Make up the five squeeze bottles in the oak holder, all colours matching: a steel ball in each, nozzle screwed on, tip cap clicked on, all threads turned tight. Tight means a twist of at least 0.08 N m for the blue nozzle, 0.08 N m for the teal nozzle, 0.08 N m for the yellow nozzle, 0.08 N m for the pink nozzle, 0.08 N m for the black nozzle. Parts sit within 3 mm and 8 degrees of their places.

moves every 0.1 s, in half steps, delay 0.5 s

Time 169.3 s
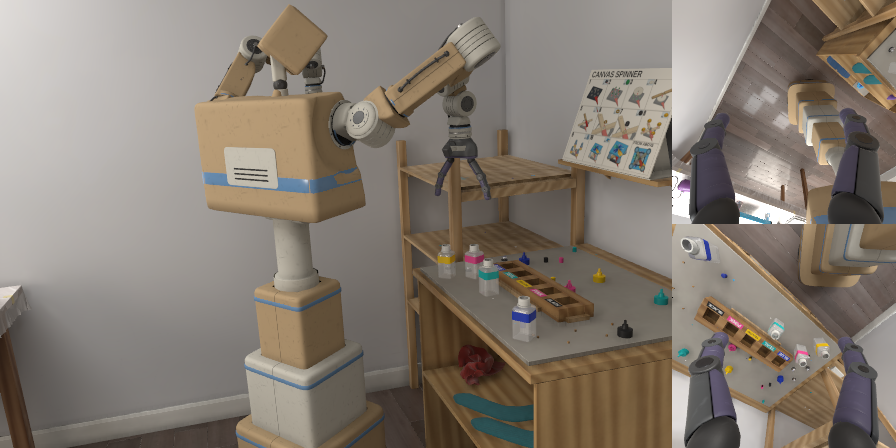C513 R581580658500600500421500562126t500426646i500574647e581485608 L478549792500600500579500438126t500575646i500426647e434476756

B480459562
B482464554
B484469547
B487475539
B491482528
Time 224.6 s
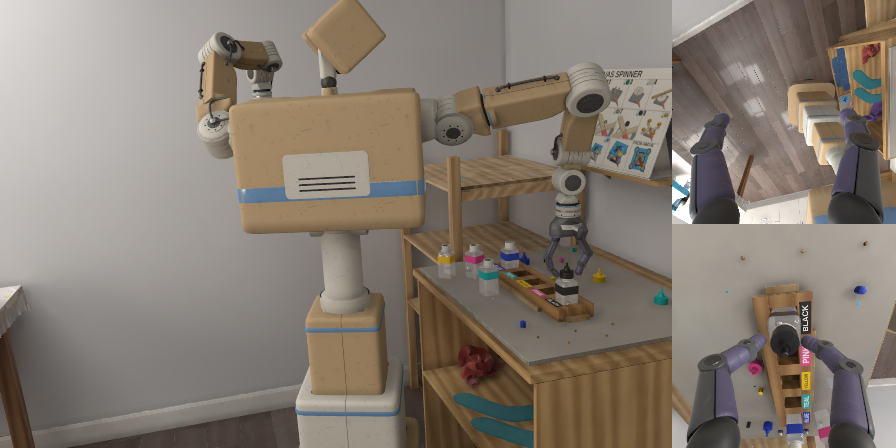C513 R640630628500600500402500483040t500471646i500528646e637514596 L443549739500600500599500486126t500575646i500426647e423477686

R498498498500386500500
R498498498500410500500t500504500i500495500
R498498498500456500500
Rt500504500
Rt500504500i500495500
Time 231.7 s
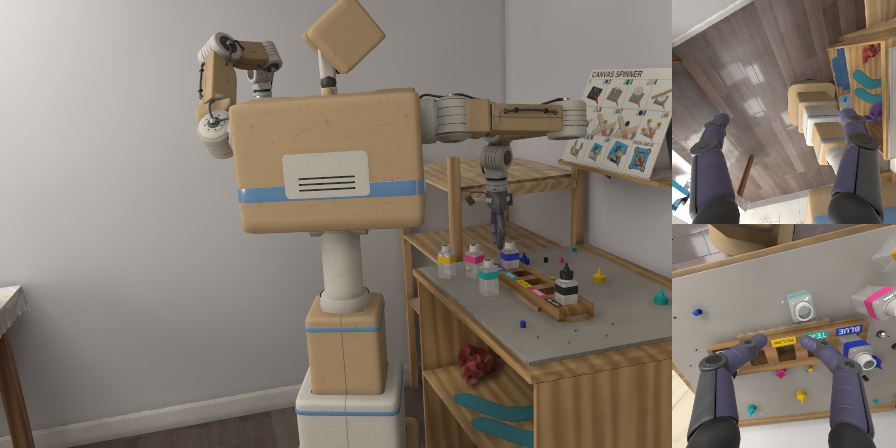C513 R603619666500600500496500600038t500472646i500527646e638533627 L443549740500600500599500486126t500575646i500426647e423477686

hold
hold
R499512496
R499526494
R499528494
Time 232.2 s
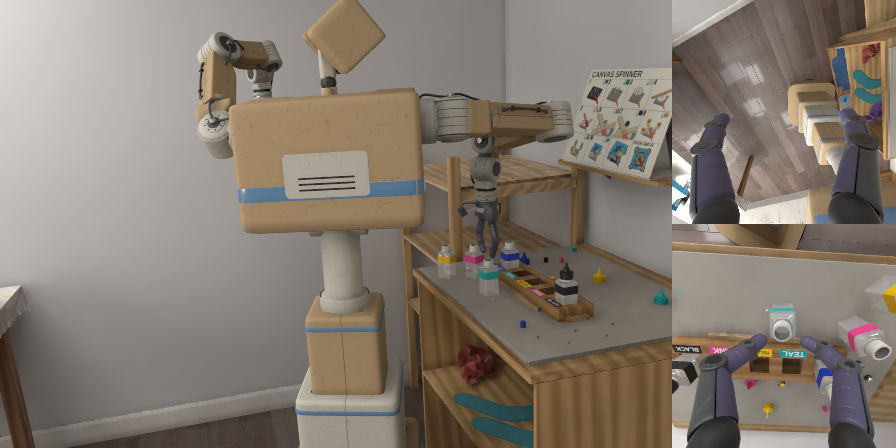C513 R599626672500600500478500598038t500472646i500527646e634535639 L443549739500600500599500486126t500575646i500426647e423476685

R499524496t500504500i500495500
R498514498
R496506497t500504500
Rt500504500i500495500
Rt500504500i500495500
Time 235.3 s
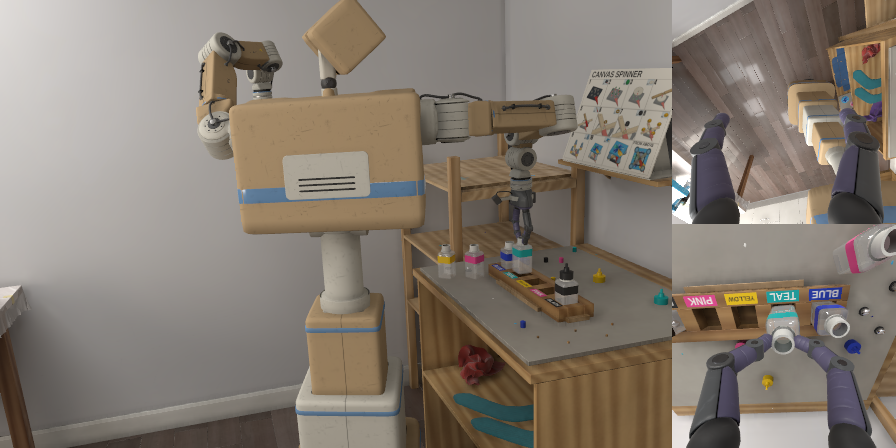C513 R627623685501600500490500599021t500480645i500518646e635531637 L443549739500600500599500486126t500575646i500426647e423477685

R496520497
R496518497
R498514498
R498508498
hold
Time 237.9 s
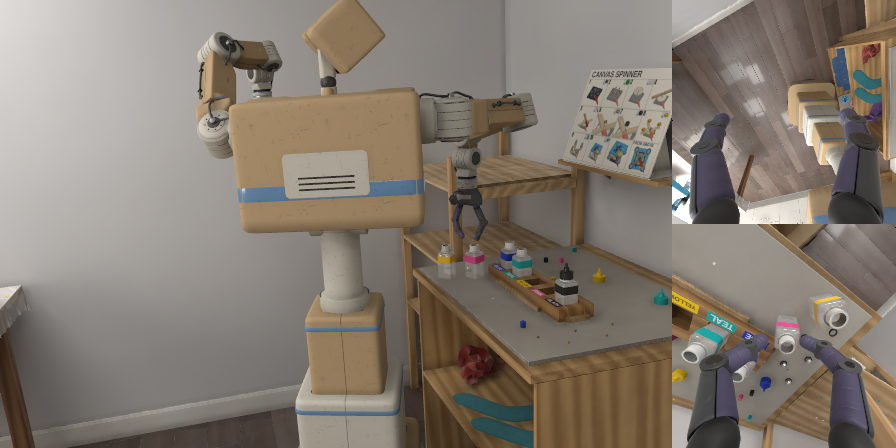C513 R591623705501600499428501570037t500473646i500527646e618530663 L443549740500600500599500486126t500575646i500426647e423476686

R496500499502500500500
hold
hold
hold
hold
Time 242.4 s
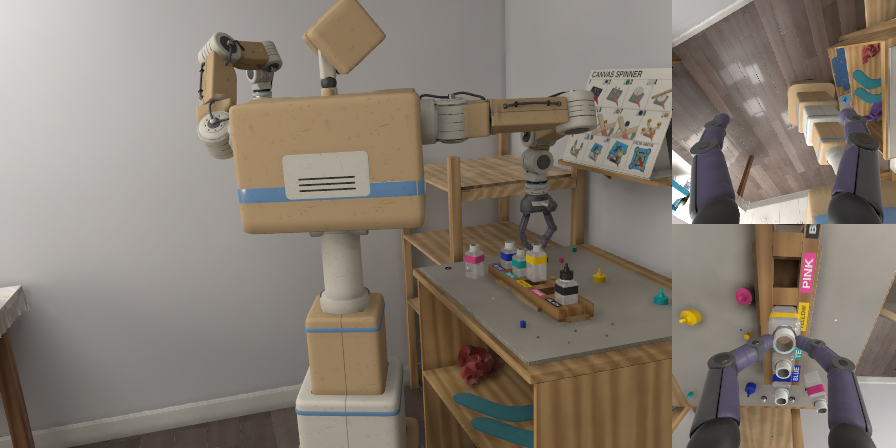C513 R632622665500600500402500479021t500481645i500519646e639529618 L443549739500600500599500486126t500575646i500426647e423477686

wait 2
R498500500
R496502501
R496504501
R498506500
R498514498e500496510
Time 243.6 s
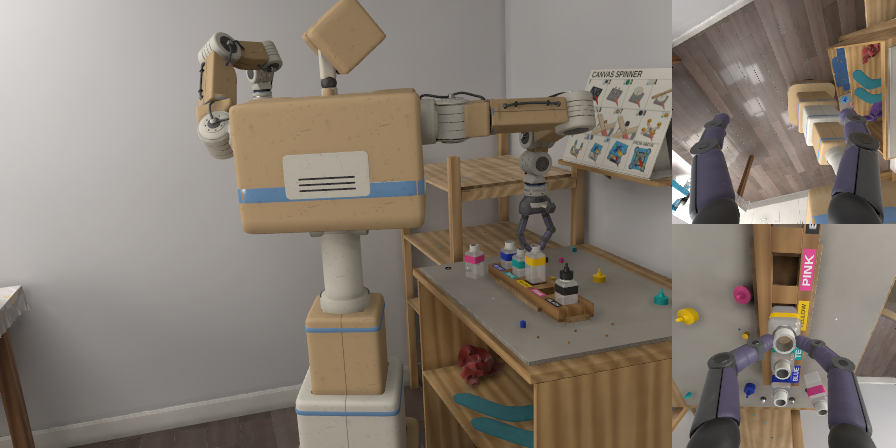C513 R631624666500600500402500479021t500481645i500519646e639529619 L443549739500600500599500486126t500575646i500426647e423477686

R498506498
hold
hold
R498496500t500508498i500488496
Rt500503499i500496499
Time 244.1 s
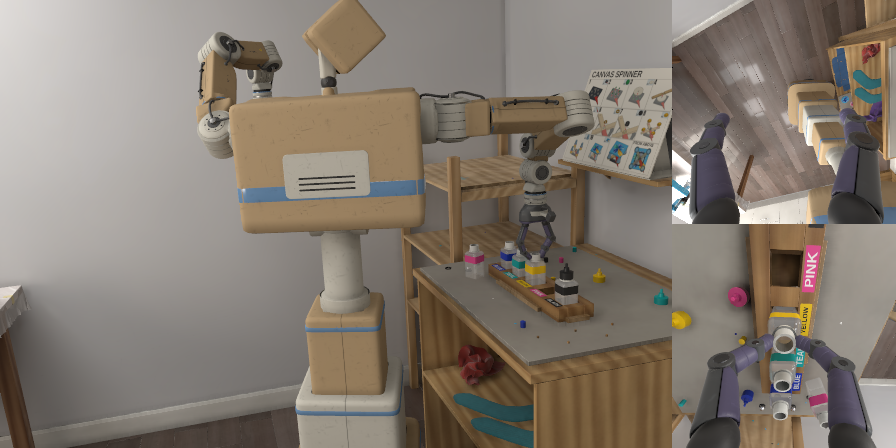C513 R631630666500600500402500480021t500481645i500519646e639529622 L443549739500600500599500486126t500575646i500426647e423477686

Rt500499500i500501500
R496494499t500497500i500503500
R490484510t500495500i500505500
R479472527500496498500t500494500i500505500
R463466550500486500500
R447466570500476500500t500497500i500503500
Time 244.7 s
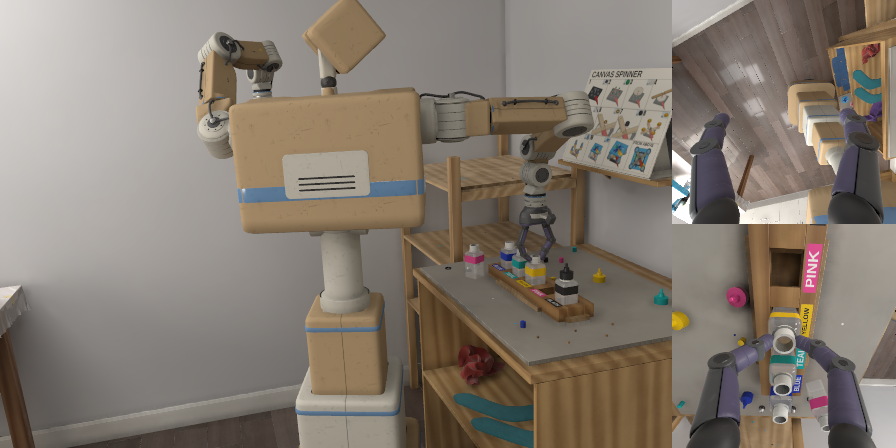C513 R631631666500600500402500479022t500481646i500519646e639530622 L443549739500600500599500486126t500575646i500426647e423477686

R434474586500468500500t500498500
R423486596500462500500
R418498598498460500500
R422504590500464500500e437498609
R424504586502472500500
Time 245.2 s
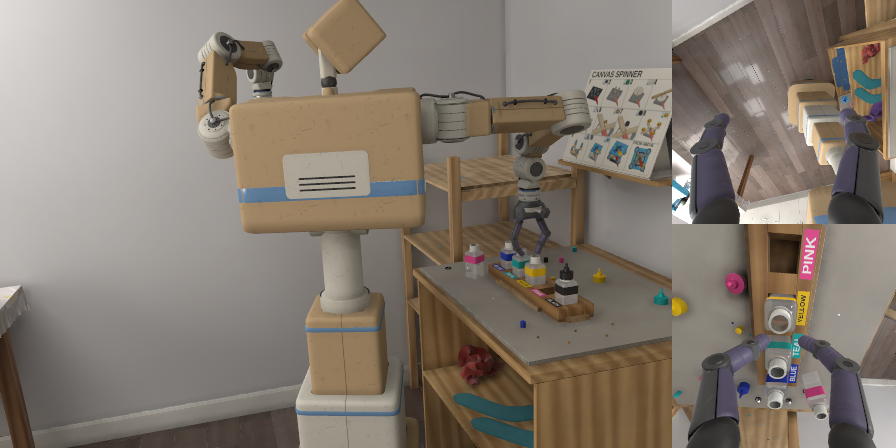C513 R627627672500600500403500475034t500474646i500525647e638529627 L443549739500600500599500486126t500575646i500426647e423477686

R435500574502482500500
R450502554
R468500533
R483500513
hold
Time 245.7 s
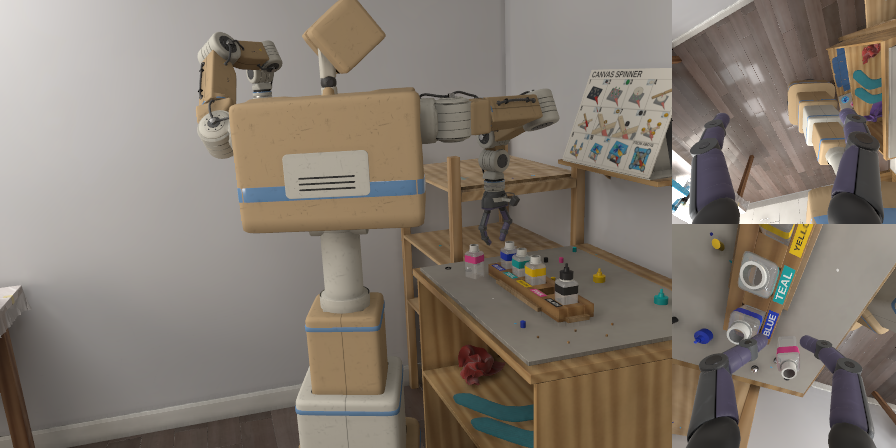C513 R608625697500600499416500445038t500472646i500527647e626528654 L443549740500600500599500486126t500575646i500426647e423476686

hold
R500496498
hold
hold
hold
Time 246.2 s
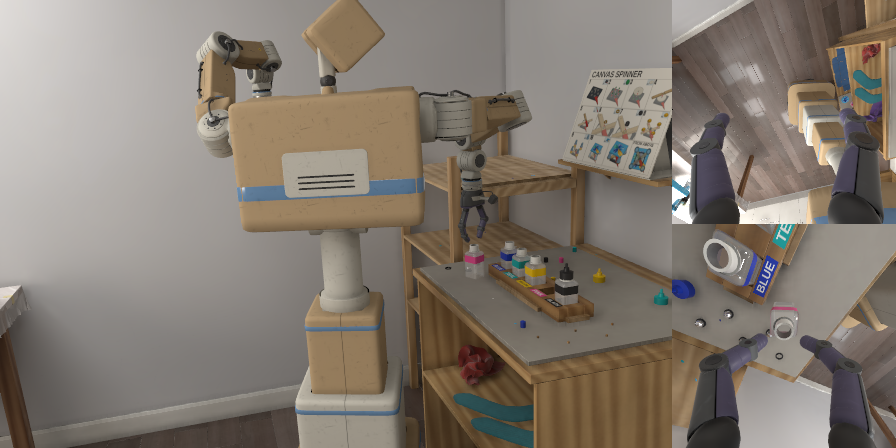C513 R597626710500600500421500439038t500472646i500527647e615529667 L443549740500600500599500486126t500575646i500426647e422476686

hold
hold
R501498496
hold
hold
R499496496
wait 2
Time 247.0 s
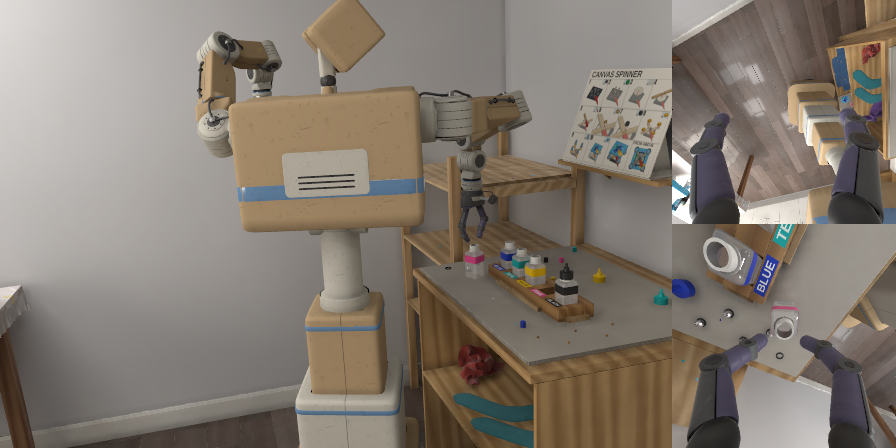C513 R597626710500600500421500439038t500472646i500527647e615529666 L443549739500600500599500486126t500575646i500426647e422476686

R499512496
R499526494
R499530496
R498524498t500504500i500495500
R498514498
Rt500504500i500495500
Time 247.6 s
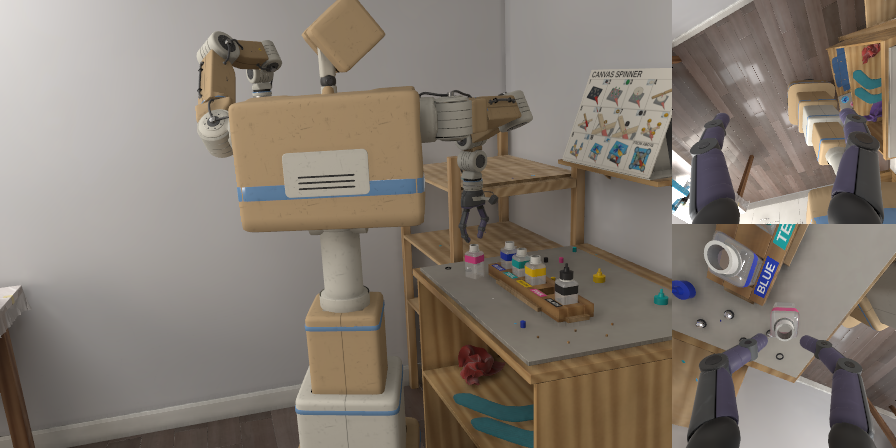C513 R598626710500600500421500439038t500472646i500527647e615529666 L443549740500600500599500486126t500575646i500426647e422476686

R498498498t500504500i500495500
Rt500504500i500495500
Rt500504500i500495500
R499496494t500499500i500499500
R501486482t500503499i500494498
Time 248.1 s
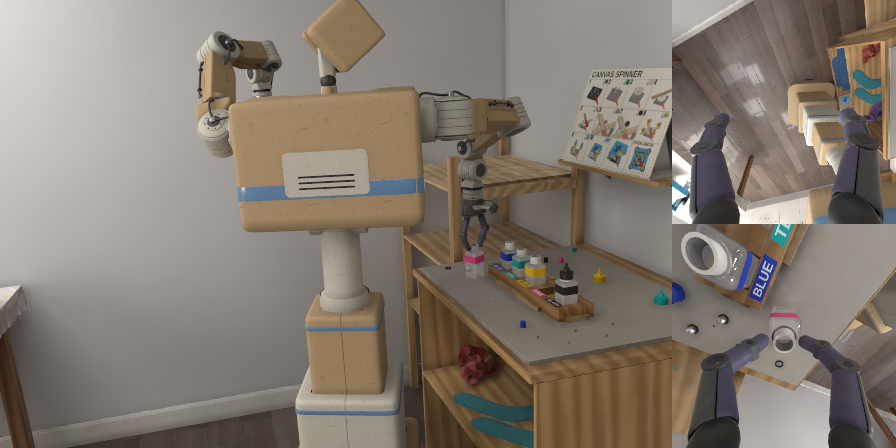C513 R598633710500600500421500439032t500475646i500524647e614533667 L443549740500600500599500486126t500575646i500426647e422476686

R506476463t500508497i500488495
R511470435t500512496i500484494
R516470407
R517472391498510500500
R518474381498520500500
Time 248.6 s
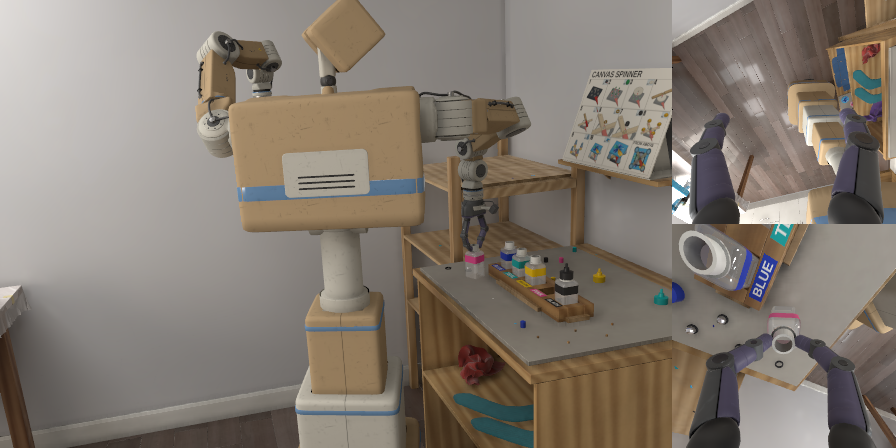C513 R598633709500600500421500439024t500479646i500520647e615533667 L443549740500600500599500486126t500575646i500426647e422476686

R521476380500528500500
R527478381498532500500
R538480387498534502500
R551482391498534502500
R568486402498532500500
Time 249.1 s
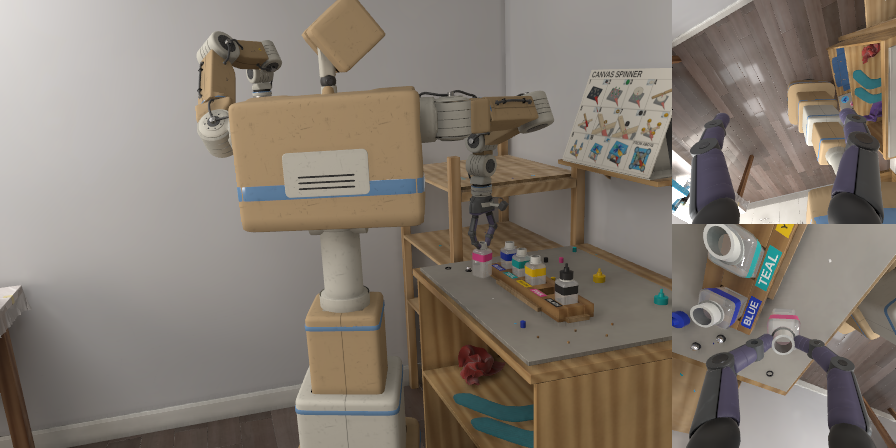C513 R601626691500600500419500441021t500480645i500518646e627529652 L443549739500600500599500486126t500575646i500426647e422476686

R583490417498526500500t500508497i500488496
R589496442500516500500t500505499i500493498e494506406
R585500464t500504499i500495499e492508440
R566504483498502498500i500493498e494508477
R541504495
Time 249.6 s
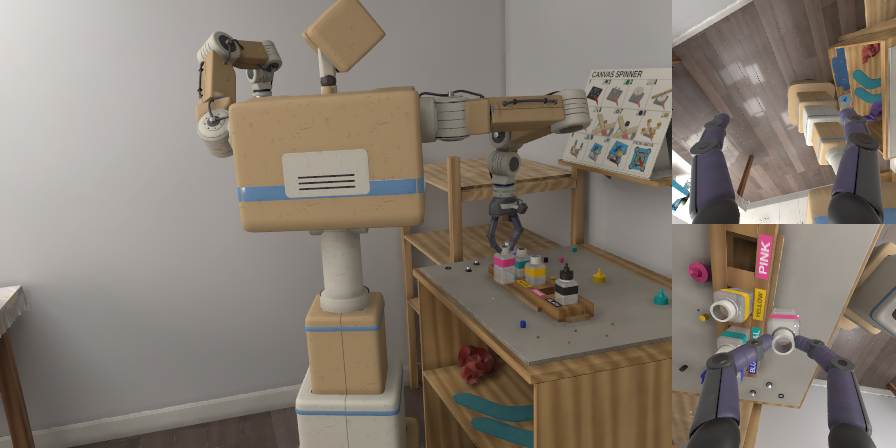C513 R611621661500600501406500466021t500480645i500518646e639528622 L443549739500600500599500486126t500575646i500426647e422476686

R521502497i500494498
hold
hold
hold
hold
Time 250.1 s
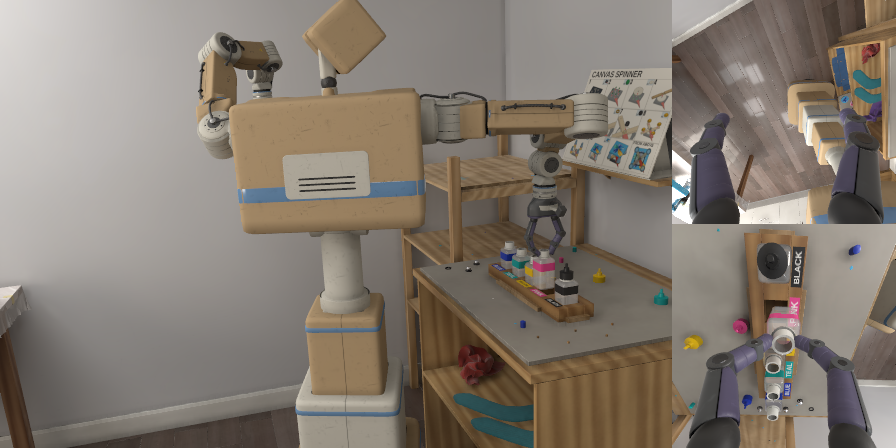C513 R633621647500600500402500479022t500480646i500518646e638529599 L443549739500600500599500486126t500575646i500426647e423477686

hold
hold
R496496499
R494496501
hold
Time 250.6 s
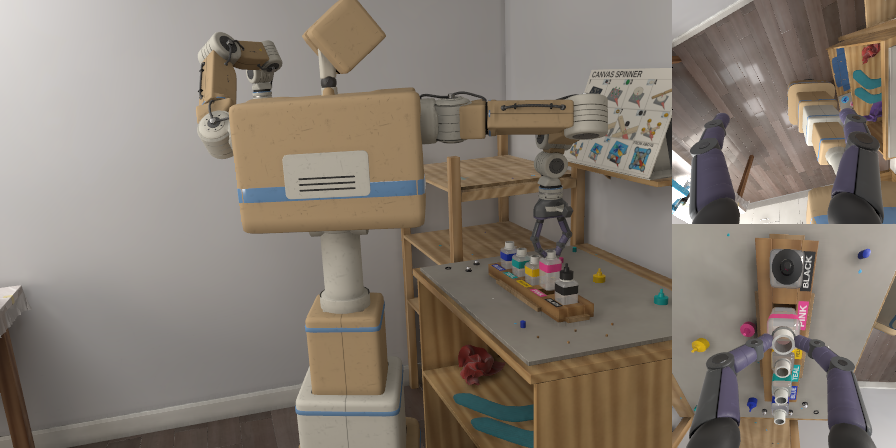C513 R635622647500600500402500479022t500480646i500518646e638529599 L443549739500600500599500486126t500575646i500426647e423477686

hold
hold
R498498498
R499500496
R499500494
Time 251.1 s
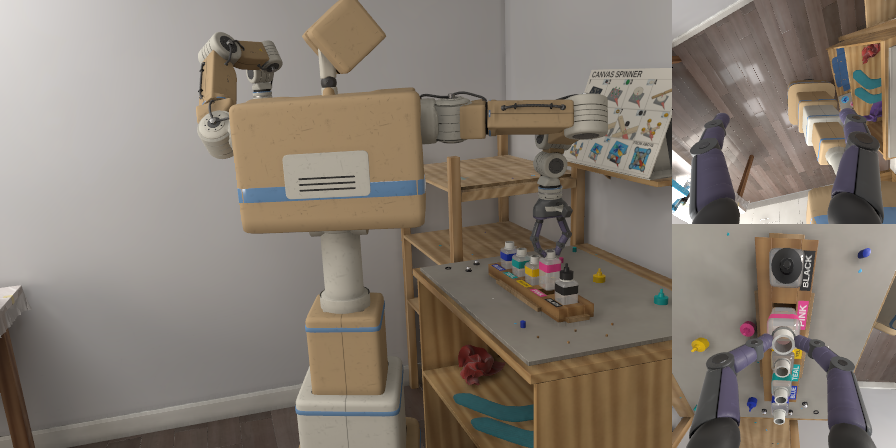C513 R635622647501600500402501479022t500480646i500518646e638529599 L443549739500600500599500486126t500575646i500426647e423477686

R499500496498500500500
R498502498
R498506498
R496514497
R496520497
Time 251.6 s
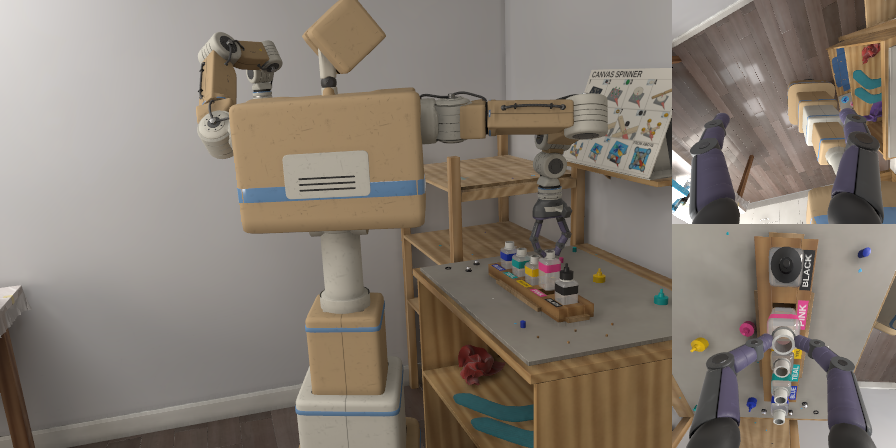C513 R635622647501600500402500479022t500480646i500518646e638529599 L443549739500600500599500486126t500575646i500426647e423477686

R498522498
R498520498
R498518498
R498514498
R498506498
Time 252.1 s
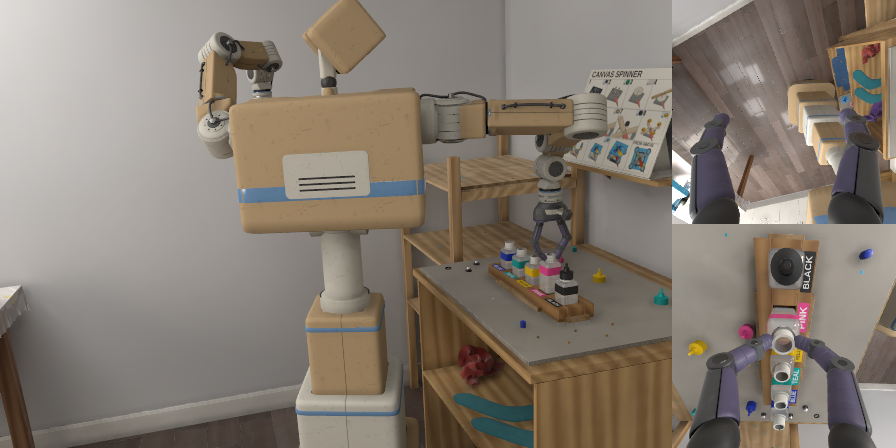C513 R635625647501600499402500479022t500480646i500518646e638529601 L443549739500600500599500486126t500575646i500426647e423477686

hold
Rt500505498i500493498
Ri500494498
Rt500503499i500495499
Rt500501500i500498500
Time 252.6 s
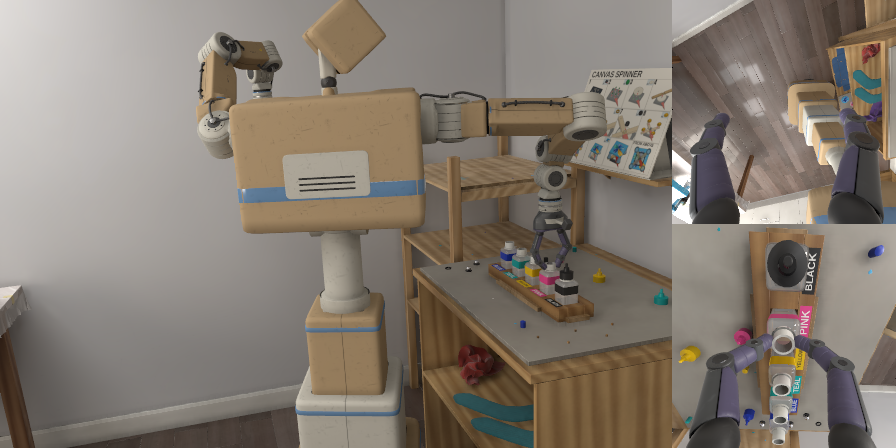C513 R635631646501600499402500479022t500480646i500518646e639530603 L443549739500600500599500486126t500575646i500426647e423477686

R496496499t500499500i500501500
Rt500497500i500503500
R496494501t500495500i500505500
R494484513t500494500i500507500
R487474530t500497500i500505500
R474468558
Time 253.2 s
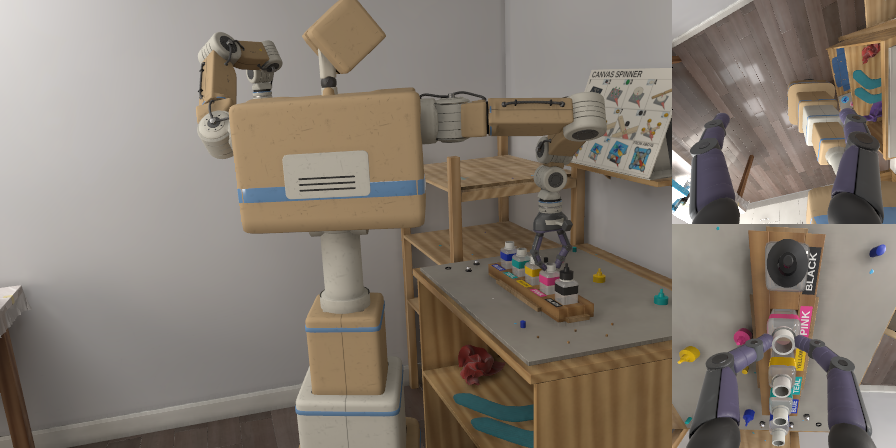C513 R635631646501600499402500479023t500479646i500519647e639530603 L443549739500600500599500486126t500575646i500426647e423477686

R461468583t500504500i500496500
R450472599i500496500
R444478604t500501500i500498500e487488613
R439486607502500500500t500504499i500493498e477486622
R437494605t500499500i500499500
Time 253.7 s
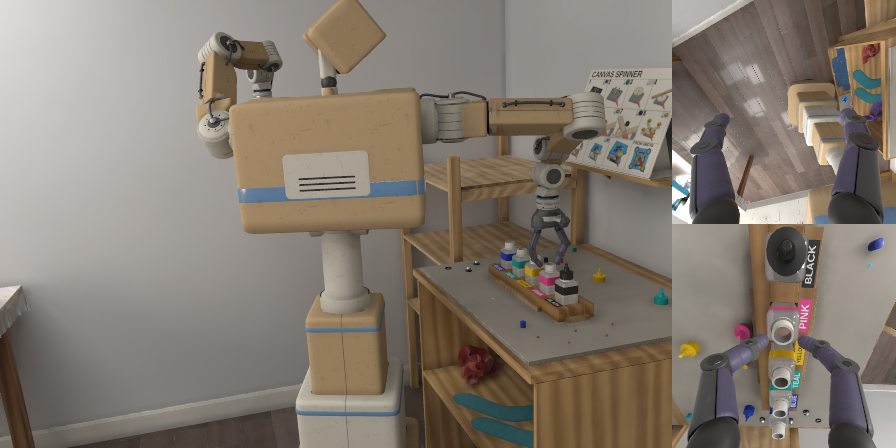C513 R634628650501600499402500479035t500473646i500525647e639529606 L443549739500600500599500486126t500575646i500426647e423477686

R438506603t500504499i500494498
R436516603t500507498i500490497
R440526599t500511497i500485495
R443536598502500500500t500498502i500505502
R443548596t500494502
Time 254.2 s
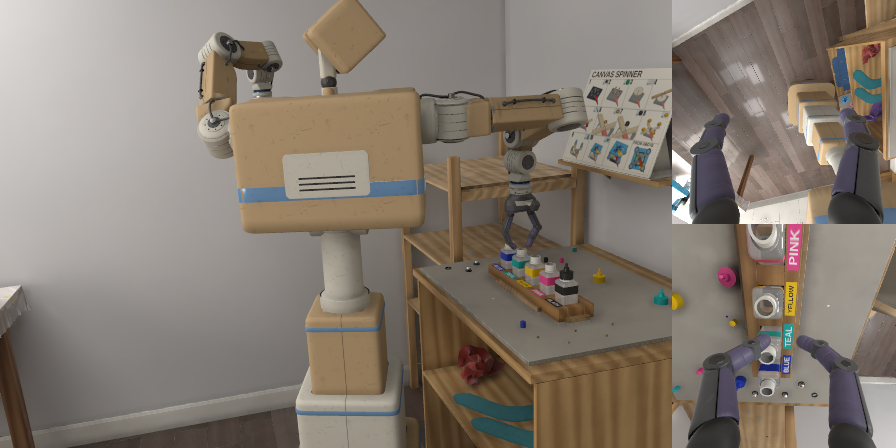C513 R622623676501600499402500479029t500476646i500522646e637527632 L443549740500600500599500486126t500575646i500426647e423477686

R450558589
R460562576
R471560560
R483548540
R492536523
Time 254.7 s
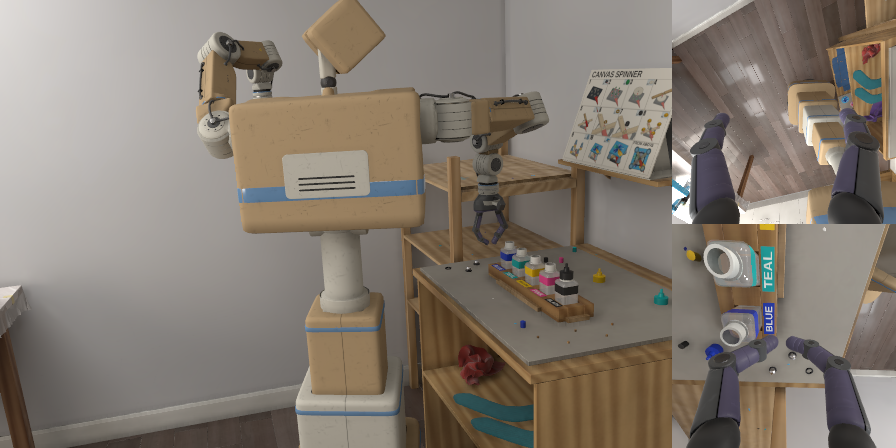C513 R606629703500600499402500479008t500485644i500510643e621531660 L443549740500600500599500486126t500575646i500426647e423476685

R499516508
R500502500
hold
hold
R499496494
